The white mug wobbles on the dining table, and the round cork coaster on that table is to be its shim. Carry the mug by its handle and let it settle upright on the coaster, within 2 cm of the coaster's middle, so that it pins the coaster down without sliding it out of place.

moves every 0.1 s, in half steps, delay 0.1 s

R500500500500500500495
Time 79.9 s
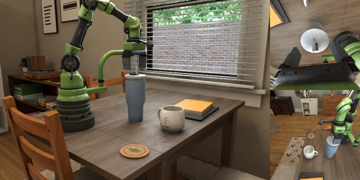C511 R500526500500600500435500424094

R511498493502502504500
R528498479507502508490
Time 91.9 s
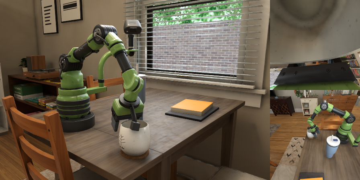C511 R489572440480588542410500456060

R501490498
R501472494
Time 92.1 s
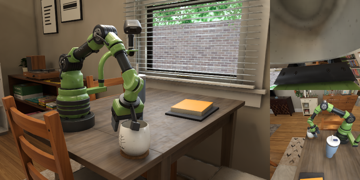C511 R489572440480588542410500456060

R502448492
R500426496
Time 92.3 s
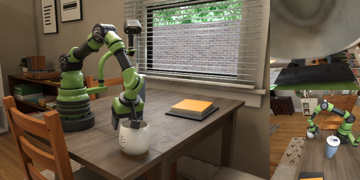C511 R490569440480588542410500456060

R499416502
R497422510
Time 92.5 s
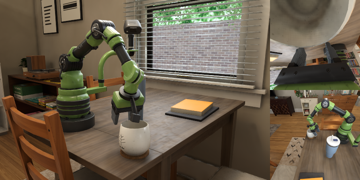C511 R490565439480588542410500456060

R496440511
hold
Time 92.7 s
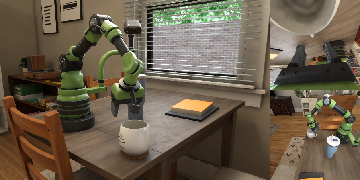C511 R490558440480589542410500456060

hold
hold
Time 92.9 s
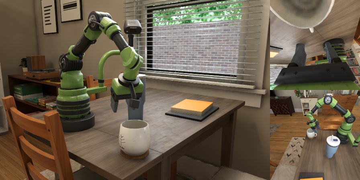C511 R489554440480589542410500456060

hold
hold
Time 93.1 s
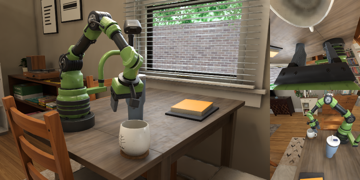C511 R489554441480588542410500456060

hold
hold
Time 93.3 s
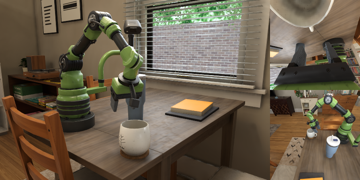C511 R489554441480588542410500456060

hold
hold
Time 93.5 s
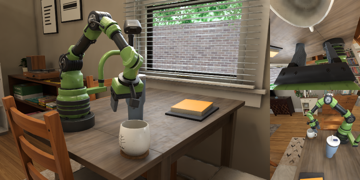C511 R489554441480588542410500456060

hold
hold
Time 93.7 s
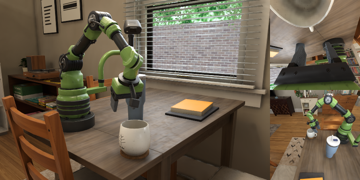C511 R489554441480588542410500456060

hold
hold
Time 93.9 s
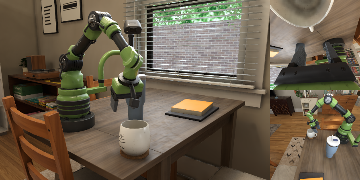C511 R489554441480588542410500456060

hold
hold
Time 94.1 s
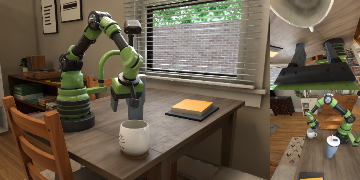C511 R489554441480588542410500456060

hold
hold
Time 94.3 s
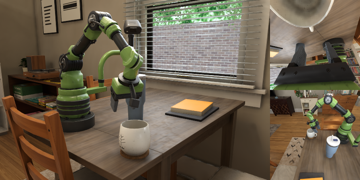C511 R489554441480588542410500456060

done
